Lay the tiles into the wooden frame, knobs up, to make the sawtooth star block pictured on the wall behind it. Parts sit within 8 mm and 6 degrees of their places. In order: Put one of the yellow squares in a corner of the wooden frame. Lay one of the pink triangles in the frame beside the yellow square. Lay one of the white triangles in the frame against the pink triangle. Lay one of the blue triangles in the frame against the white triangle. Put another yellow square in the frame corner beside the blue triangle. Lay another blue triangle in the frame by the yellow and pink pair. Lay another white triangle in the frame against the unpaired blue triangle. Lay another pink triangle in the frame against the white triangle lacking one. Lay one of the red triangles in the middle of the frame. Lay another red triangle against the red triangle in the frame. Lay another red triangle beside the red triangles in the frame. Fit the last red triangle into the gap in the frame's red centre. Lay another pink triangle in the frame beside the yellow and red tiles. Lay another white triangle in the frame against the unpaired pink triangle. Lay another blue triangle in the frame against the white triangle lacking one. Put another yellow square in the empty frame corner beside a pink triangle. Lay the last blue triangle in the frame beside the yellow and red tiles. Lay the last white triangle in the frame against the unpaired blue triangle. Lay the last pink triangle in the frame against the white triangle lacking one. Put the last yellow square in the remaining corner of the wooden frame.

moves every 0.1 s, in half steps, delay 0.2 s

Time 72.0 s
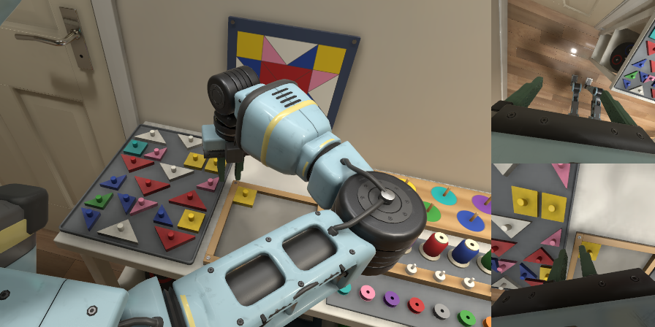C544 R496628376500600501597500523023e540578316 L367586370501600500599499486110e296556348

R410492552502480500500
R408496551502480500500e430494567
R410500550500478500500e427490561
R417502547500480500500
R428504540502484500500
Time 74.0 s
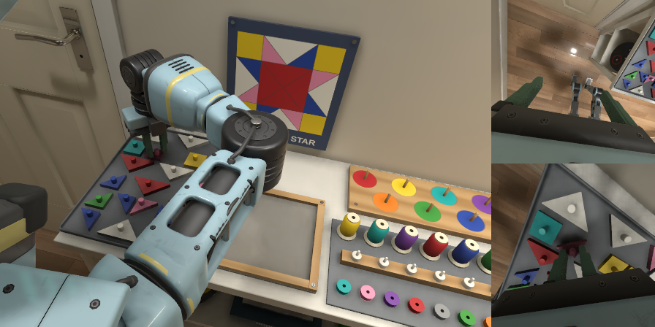C544 R456637399500600501585500553023e510583342 L367586370501600500599499486110e296556348

R500500500500500500477
hold
hold
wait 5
R500490500
R500478500
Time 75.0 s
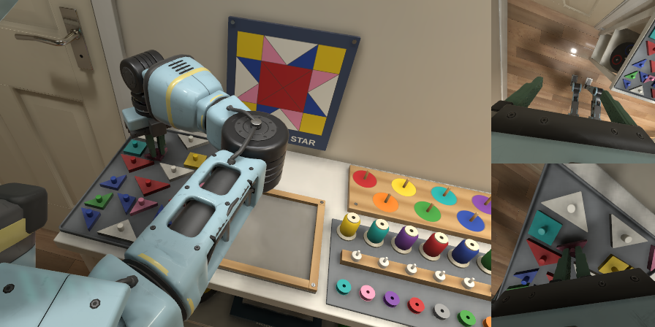C544 R456637399500600501585500553011e510583342 L367586370501600500599499486110e296556348

R500466500e502476498
R502460500
R513468494500508500500
R529482485500520500500
R554488469498540500500
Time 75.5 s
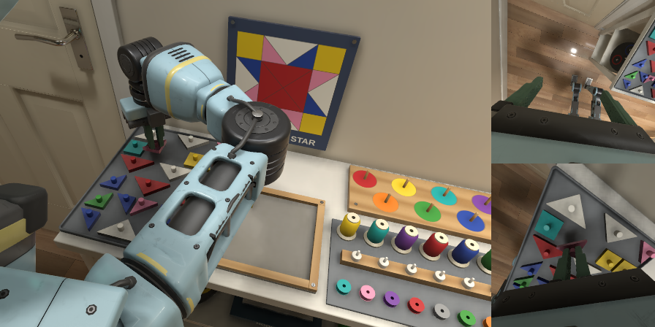C544 R458629398500600501586500551011e511578341 L367586370501600500599499486110e296556348

R576488456498556500500
R588492450500564500500e579494440
R588494448500564500500e574494437
R588496448498564502500e568496435
R588498450498564502500
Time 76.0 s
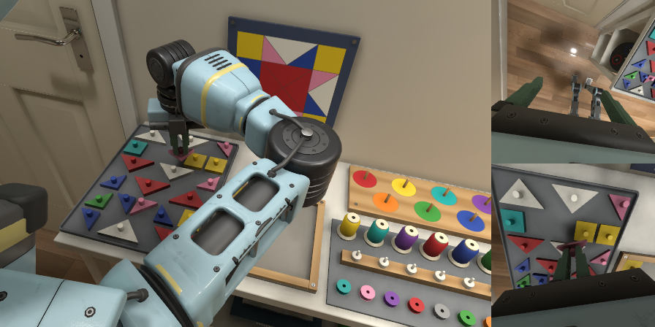C544 R477627387500600501600500503011e529577328 L367586370501600500599499486110e296556348

R590500450498566500500
R590500450498566500500
R590502448498564500500
R588504450498562500500
R579506455498558498500e534498429
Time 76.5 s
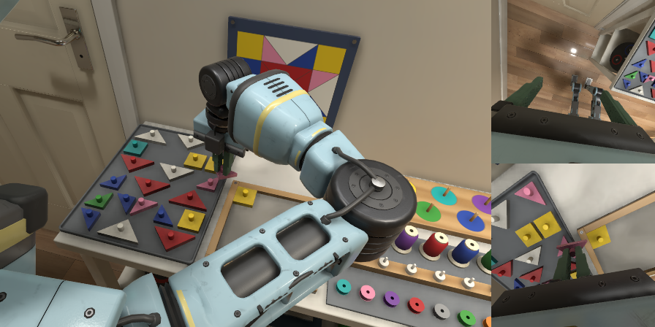C544 R502627373499600501583501445011e544578308 L367586370501600500599499486110e296556348

R570508459500552498500e525498439
R549508472500538500500e518502452
R531510483500522500500
R515508492498510500500
hold
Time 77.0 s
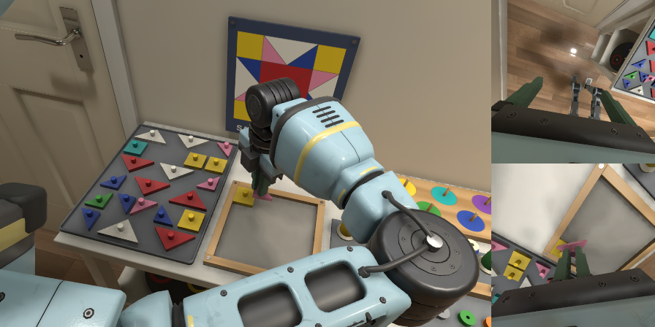C544 R518629364500600501554501416011e551578293 L367586370501600500599499486110e296556348

hold
hold
R498512500
R496524499
R496530499
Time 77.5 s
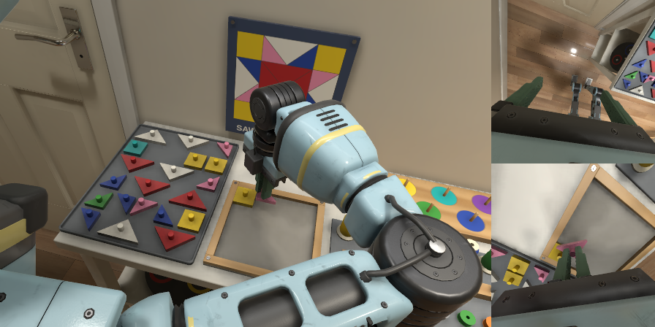C544 R518630364500600500553500415011e551579293 L367586370501600500599499486110e296556348

R498530500
R498522502
R497512506
R497508506
R498506502
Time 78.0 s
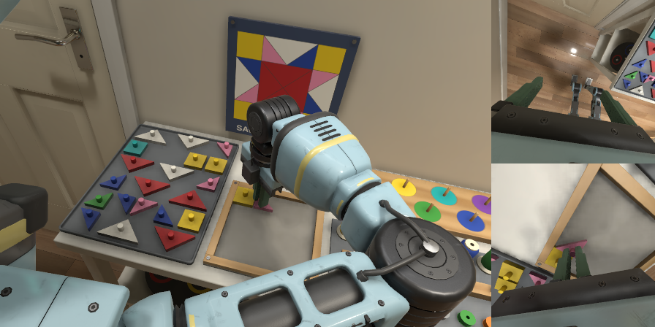C544 R517637364500600500553500415011e551581294 L367586370501600500599499486110e296556348

hold
R500504500500500500500
hold
hold
R500500500
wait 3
R500500500500500500512
hold
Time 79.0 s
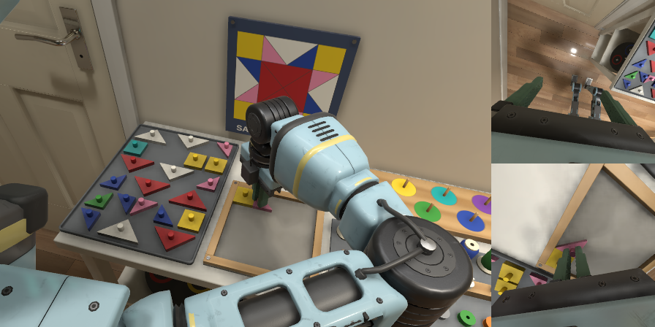C544 R517637365500600500553500415011e551581294 L367586370501600500599499486110e296556348

hold
hold
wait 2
R500484500
R497470504
R488470512500496500500
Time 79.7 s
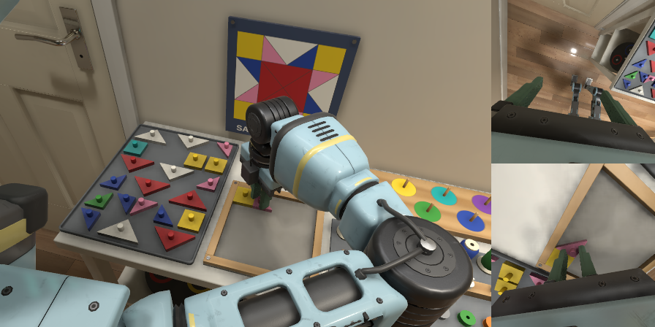C544 R517636365500600500553500415023e551581294 L367586370501600500599499486110e296556348

R477478527500490500500
R457480549500482500500
R437480570500474500500
R429482581500470500500
R429486583502470500500e444488588
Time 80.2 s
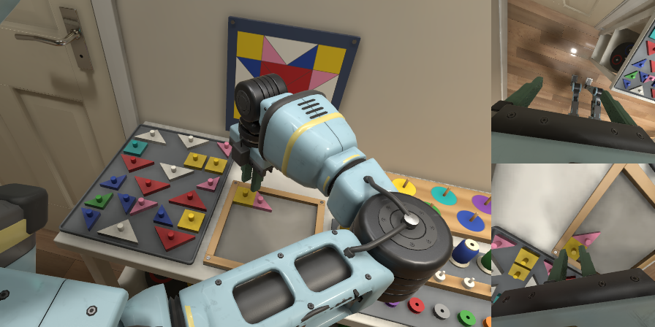C544 R508629375500600500564500423023e545579307 L367586370501600500599499486110e296556348

R427492581502470500500e439488583
R427494581502470500500e431492582
R429496581500470500500
R431498582502472500500
R437504572502474498500
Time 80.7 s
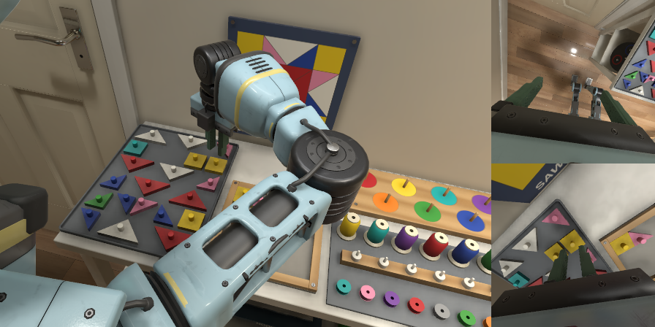C544 R489626397499600500583500444023e527577330 L367586370501600500599499486110e296556348

R445506564502476498500
R460510546502482500500
R477514529500490500500
R492510513500496500500
hold
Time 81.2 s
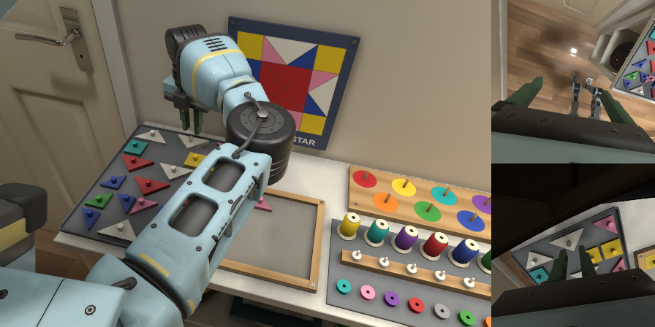C544 R475628412500600500592500460023e510578342 L367586370501600500599499486110e296556348

hold
hold
R498512500
R496524499
R496532497
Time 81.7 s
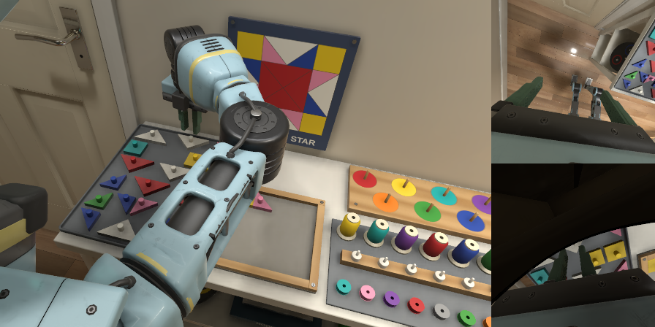C544 R475629412500600500592500461023e509579342 L367586370501600500599499486110e296556348

R498532498
R500526500
R500516500e500500500
R500508500
hold
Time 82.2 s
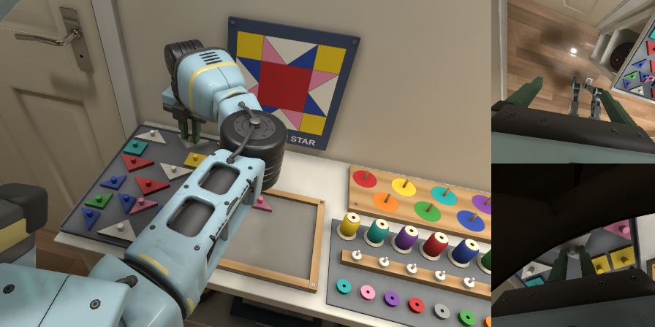C544 R474637412500600500592500461023e509582342 L367586370501600500599499486110e296556348

hold
R500500500500500500477
hold
hold
hold
hold
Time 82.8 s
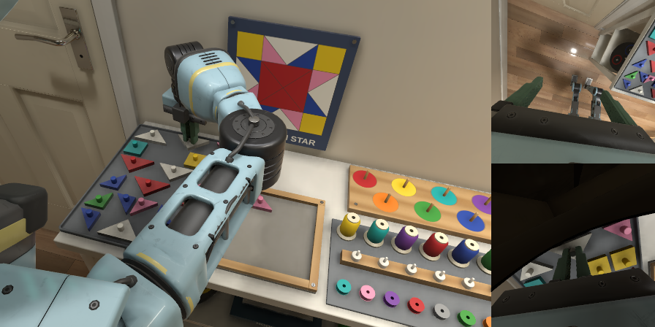C544 R475637412500600500592500461011e509582342 L367586370501600500599499486110e296556348

hold
R500488500
R500476500
R500466500
R502464498
R510470491
R524480480
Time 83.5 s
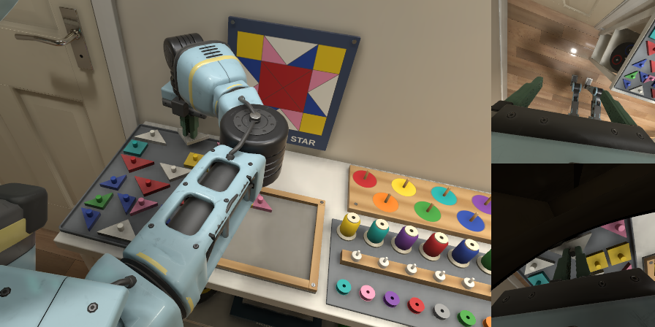C544 R475631412500600500592500461011e509579342 L367586370501600500599499486110e296556348

R548488459
R565490442
R574492434e581494439
R575496432e576492434
R575498432
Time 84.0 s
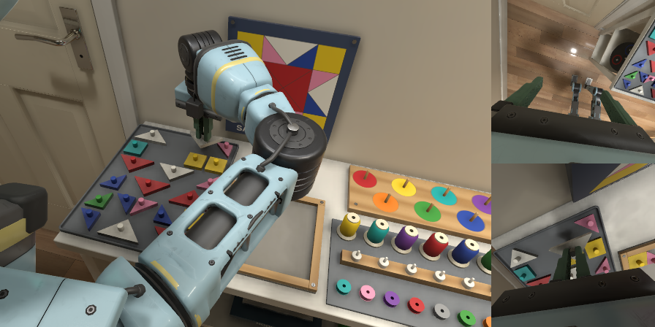C544 R488627400500600501592500461011e525578331 L367586370501600500599499486110e296556348

R575498432
R575500432
R574500434
R574502434
R574506434
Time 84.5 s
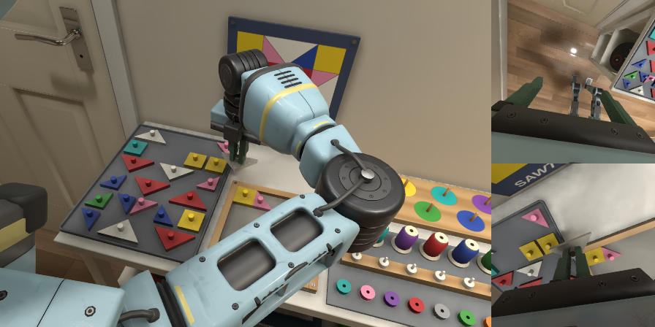C544 R509627381500600501592501461011e542578311 L367586370501600500599499486110e296556348

R567508440
R560508447e525498437
R543508463
R524508478
R510508490
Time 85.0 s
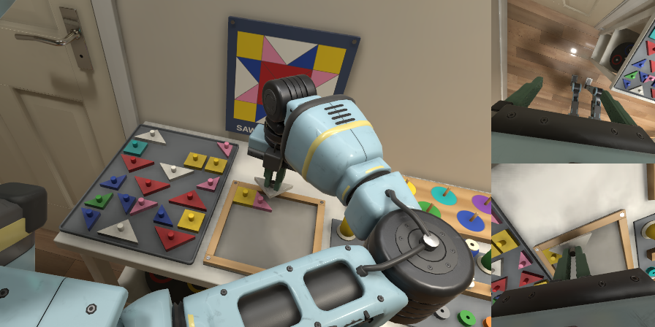C544 R525629367500600501592501461011e551579293 L367586370501600500599499486110e296556348

hold
hold
hold
R500510500
R502522498
R503530496
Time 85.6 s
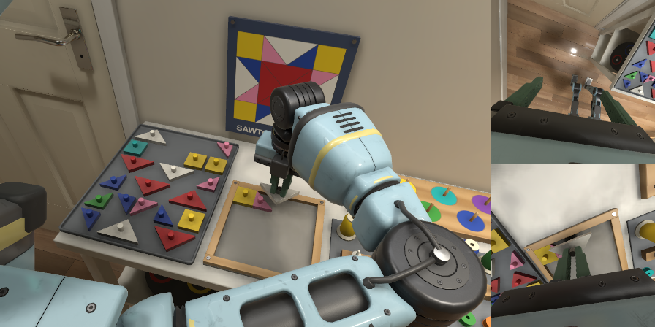C544 R527630365500600500592500461011e551579292 L367586370501600500599499486110e296556348

R500530500
R495520503
R491512507
R493508505
R498506502
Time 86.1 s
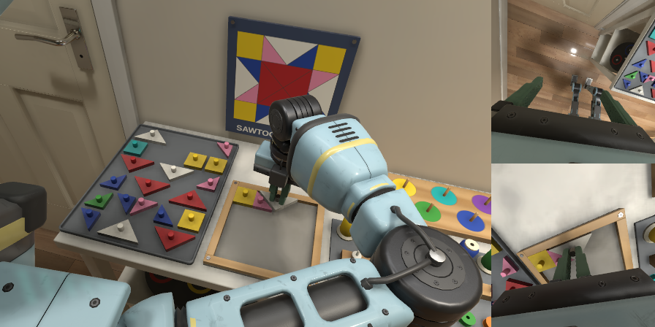C544 R526637366500600500592500461011e551581292 L367586370501600500599499486110e296556348

hold
hold
R500500500
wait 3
R500500500500500500512
hold
hold
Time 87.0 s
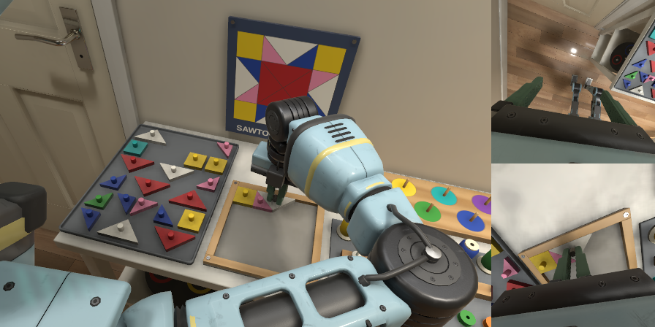C544 R526637366500600500592500461011e551581292 L367586370501600500599499486110e296556348

hold
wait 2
R502486500
R498472500
R486470502
R465478504
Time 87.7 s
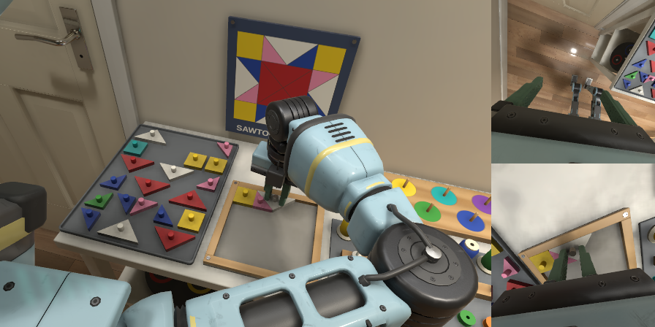C544 R526635366500600500592500461023e551581292 L367586370501600500599499486110e296556348

R432482509500496500500
R403482510500494500500
R391484510500494500500e476492557
R388488511500494502500e471490562
R388490511500494502500e467494565
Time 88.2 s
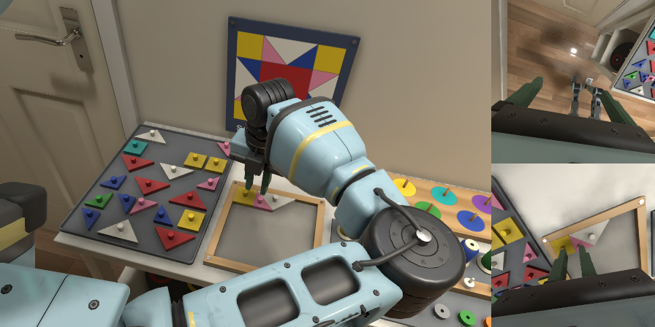C544 R509629367500600501593500463023e547580302 L367586370501600500599499486110e296555348

R389492509500494502500e460496568
R388490511500492500500e453496571
R388492511500492500500e445494574
R391496510500494502500e439496571
R391498510500494502500e436494566
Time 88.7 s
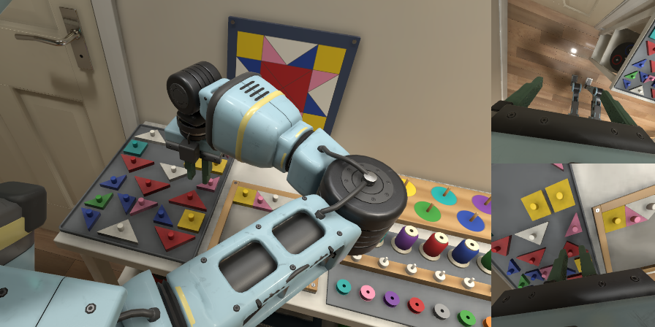C544 R479627370500600500595500470023e535578321 L367586370501600500599499486110e296556348

R389500509500494502500 L500500500
R390500512500494500500
R399504511500494500500
R413506508502494500500
R440510506
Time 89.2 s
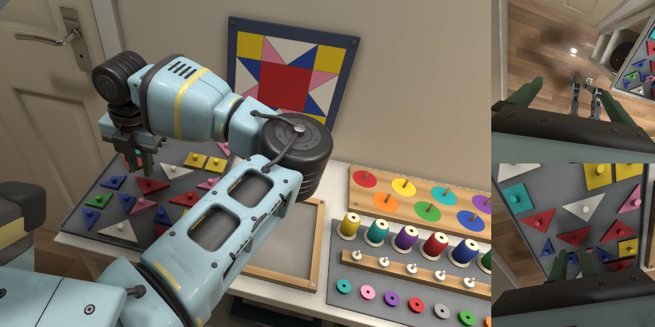C544 R449626373500600500597500475023e516578338 L367586370501600500599499486110e296556348

R463510504500498502500
R484506501
hold
R500500500
hold
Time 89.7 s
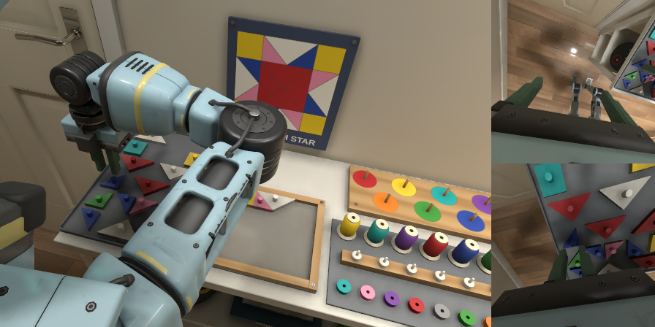C544 R437628374500600500597500477023e508579343 L367586370501600500599499486110e296556348

R500504500
R502516500e500500500
R504528503
R504534503
R502538500
R500530500
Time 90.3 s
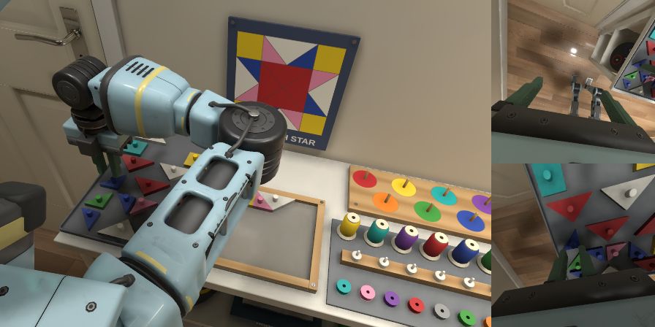C544 R438632374500600500597500477023e509581342 L367586370501600500599499486110e296556348

R500518500
R500508500
hold
hold
R500500500500500500478
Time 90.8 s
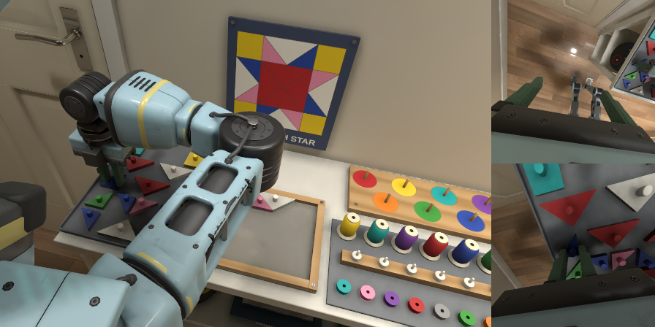C544 R438638374500600500597500477023e509583342 L367586370501600500599499486110e296556348

hold
hold
hold
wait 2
R500490500
R500478500
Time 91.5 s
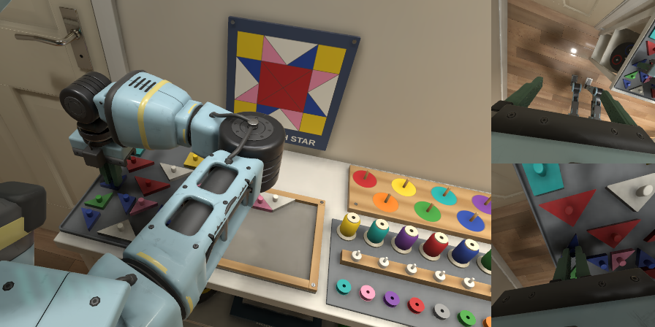C544 R438638374500600500597500477010e509583342 L367586370501600500599499486110e296556348

R500466500
R502462500
R514470498
R533482496
R564488491e554488469
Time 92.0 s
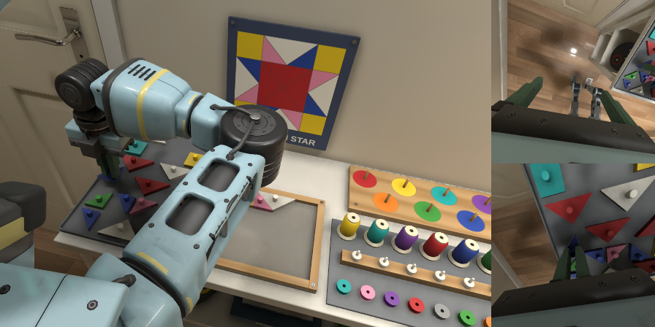C544 R439630374500600500597500477010e510580342 L367586370501600500599499486110e296556348

R591490487
R604492483
R604494483
R604496483500500498500
R604498483e564496432
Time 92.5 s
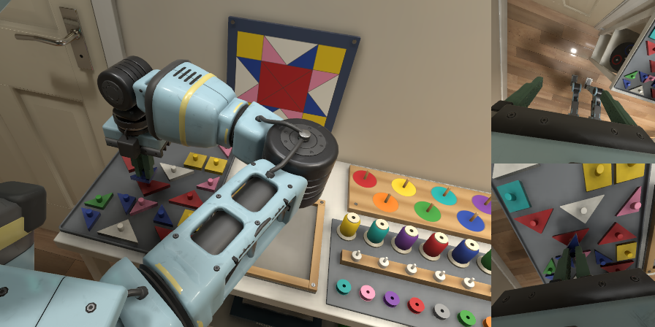C544 R462628371499600500597501477010e528579329 L367586370501600500599499486110e296556348

R604498483e559492429
R604498485
R604498485
R604500483
R604502483
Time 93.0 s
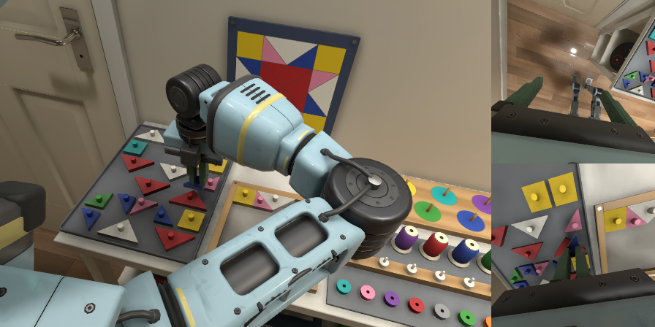C544 R490627367499600500597501478010e543578310 L367586370501600500599499486110e296555348

R604504483
R604504483
R602504485
R596506486500500498500
R583508488
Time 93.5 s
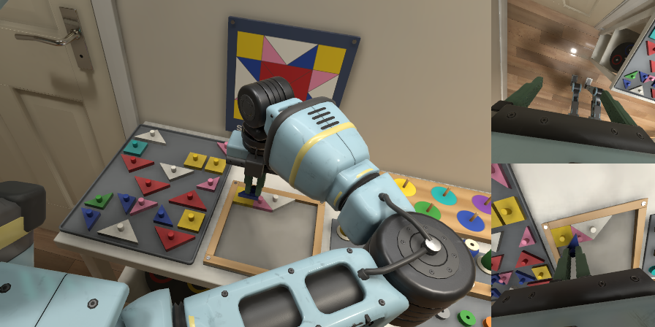C544 R519628362499600500597501477010e551580292 L367586370501600500599499486110e296555348

R560508492
R536508494
R515504496
R504502499
hold
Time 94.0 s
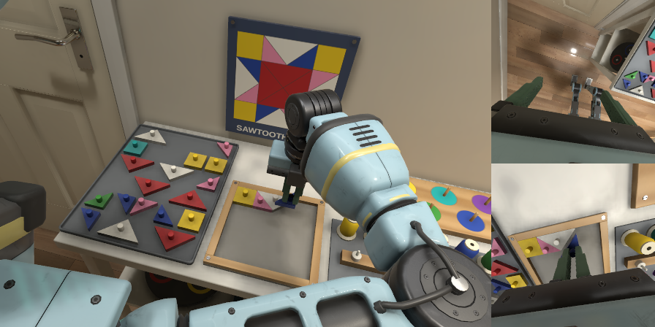C544 R533630360500600500597500478010e553580285 L367586370501600500599499486110e296555348

hold
R500512500
R500524500e500500500
R500530498e500500500
R500528500e500504500
R498522502e499506504
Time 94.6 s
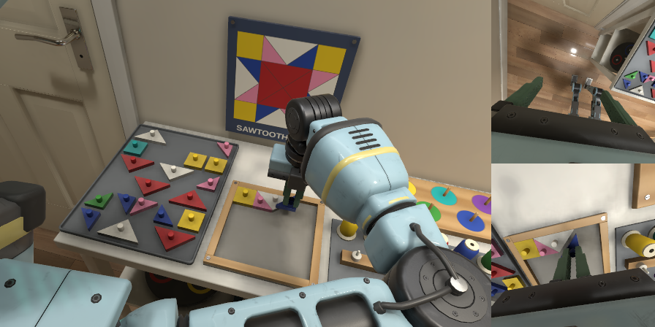C544 R533633360500600500597500477010e553581285 L367586370501600500599499486110e296555348

R497512506e499502506
R497506504
R500506502
hold
hold
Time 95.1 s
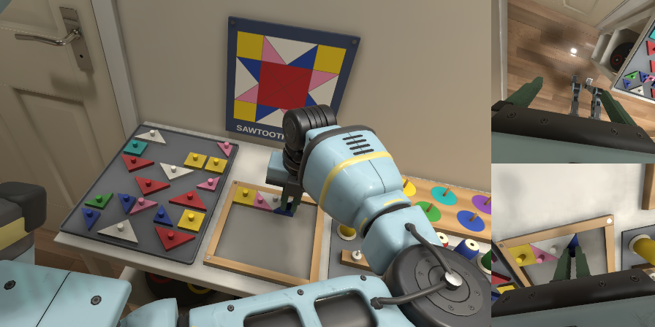C544 R532637361500600500597500477010e553581286 L367586370501600500599499486110e296556348

hold
R500502500500500500513
hold
hold
hold
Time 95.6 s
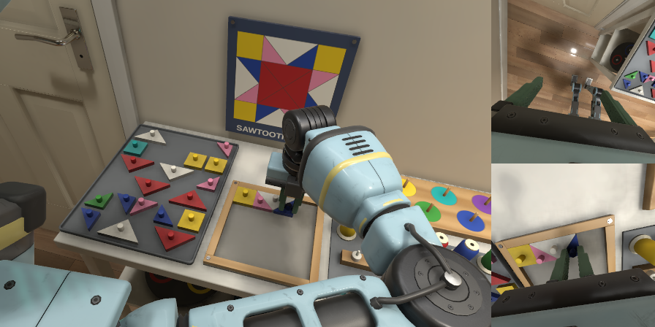C544 R532638361500600500597500477023e553581286 L367586370501600500599499486110e296556348

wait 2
R500484500
R498468502
R488466510
R474474522
R448478542500496500500
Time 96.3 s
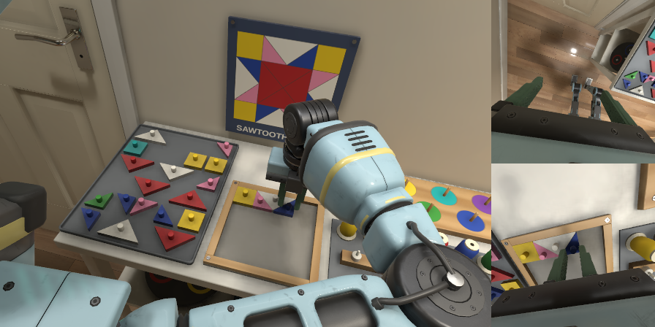C544 R531633362500600500597500477023e553580287 L367586370501600500599499486110e296556348

R427480559500494500500
R418482567500494500500e467490588
R417486569500496500500e461488587
R418492567500496500500e455494584
R418498565500494500500e449498583
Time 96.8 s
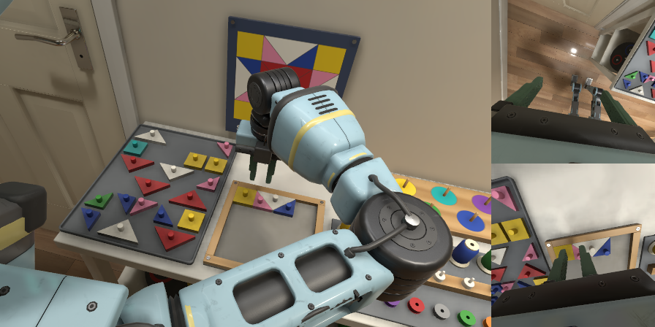C544 R513627377500600500598500481023e545579306 L367586370501600500599499486110e296556348

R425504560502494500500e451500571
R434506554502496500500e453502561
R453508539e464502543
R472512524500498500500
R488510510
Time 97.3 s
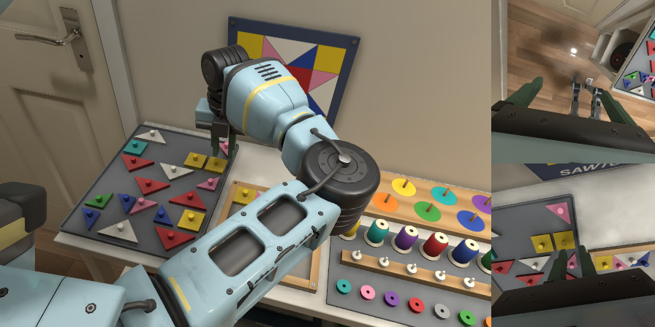C544 R494628391500600500599500485023e533579324 L367586370501600500599499486110e296556348

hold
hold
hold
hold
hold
